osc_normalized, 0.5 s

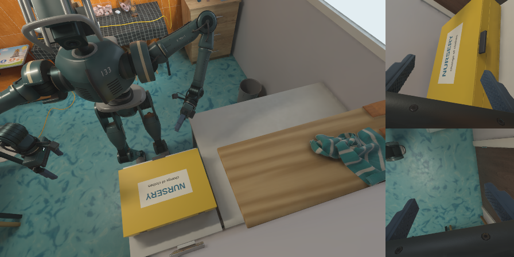R 380 -230 1051, 15 0 -99, 99 -1 15, 100. L 320 288 996, 68 -67 -31, -42 0 -91, 100. Base. Camera 759 266 1730, -49 11 -86, 27 96 -3

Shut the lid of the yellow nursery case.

done
